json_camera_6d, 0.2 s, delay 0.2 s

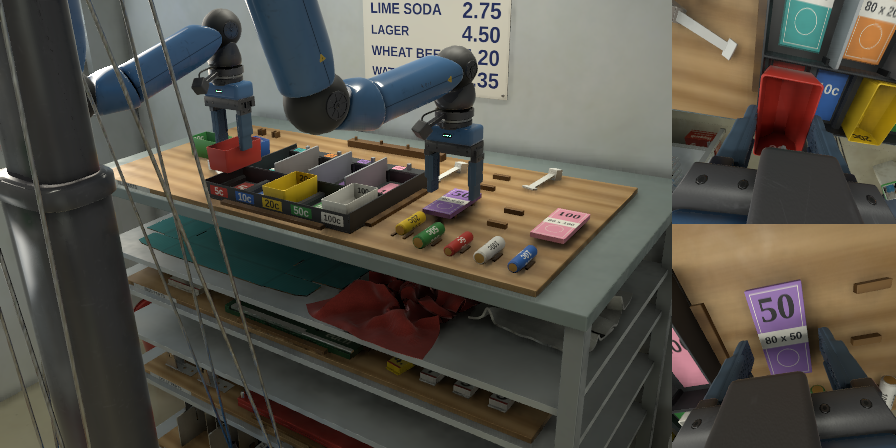R 218 -66 1306, 5 92 38, 79 20 -58, 76. L -209 -169 1430, 5 92 39, 79 20 -57, 57. Base. Camera 514, -5 -92 -39
{"right": {"position": [0.218, -0.066, 1.306], "rotation": [0.610, -0.332, 0.719, 0.791, 0.199, -0.579], "gripper": 0.076}, "left": {"position": [-0.209, -0.169, 1.430], "rotation": [0.606, -0.333, 0.723, 0.794, 0.200, -0.574], "gripper": 0.057}, "base": [0.000, 0.000, 0.000]}

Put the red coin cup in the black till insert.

{"right": {"position": [0.219, -0.050, 1.312], "rotation": [0.610, -0.332, 0.719, 0.791, 0.199, -0.579], "gripper": 0.076}, "left": {"position": [-0.207, -0.148, 1.439], "rotation": [0.605, -0.340, 0.720, 0.794, 0.198, -0.575], "gripper": 0.053}, "base": [0.000, 0.000, 0.000]}
